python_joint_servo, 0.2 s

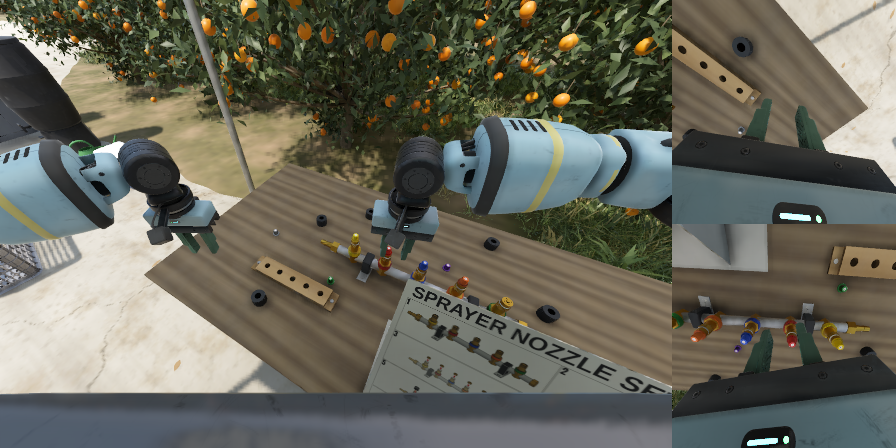R joints 119 33 -104 108 96 -80 86, 443 -125 181, 0 -1 -100, 21 98 -1, 33. L joints 108 57 -92 107 89 -88 49, 466 300 169, 0 0 -100, 1 100 0, 34. Torso joints 472. Base. Camera 150 0 572, 69 0 -72, 0 -100 0
right.servo_j([2.075, 0.567, -1.814, 1.890, 1.682, -1.397, 1.501])
right.gripper.move(0.033)
left.servo_j([1.881, 0.994, -1.614, 1.864, 1.556, -1.532, 0.861])
left.gripper.move(0.034)
torso.move(0.472)
base.move(0.000, 0.000, 0.000)

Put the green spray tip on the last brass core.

right.servo_j([2.016, 0.427, -1.827, 1.778, 1.653, -1.349, 1.594])
